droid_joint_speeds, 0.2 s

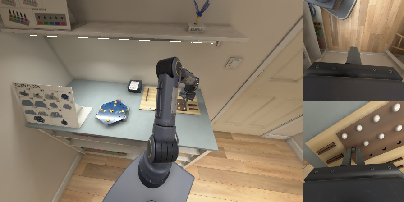R joints 46 33 -53 87 32 55 -22, 122 -669 42, 0 0 -100, 99 12 0, 13. L joints 61 -33 12 120 -6 76 -21, 171 379 252, 1 0 -100, -48 88 0, 0. Torso joints 534. Base. Head -54 49. Camera 17 -65 685, 39 -53 -75, -81 -59 0

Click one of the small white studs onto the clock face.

[-0.37, -0.29, -0.16, 0.09, -0.31, 0.13, 0.12, 1.00, 0.00, 0.00, 0.00, 0.00, 0.00, 0.00, 0.00, 1.00, 0.000, 0.000, 0.000, 0.00, 0.00, 0.00]
